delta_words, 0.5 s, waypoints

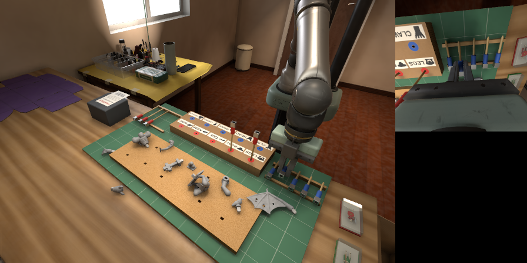R 244 438 391, -1 100 -4, 79 -1 -62, 11. Base. Camera 491, 0 61 79, 100 0 0

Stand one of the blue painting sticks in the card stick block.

R left 12 up 44 away 29 tipnear 30 ccw 3 tipleft 9 close 10 B500500500
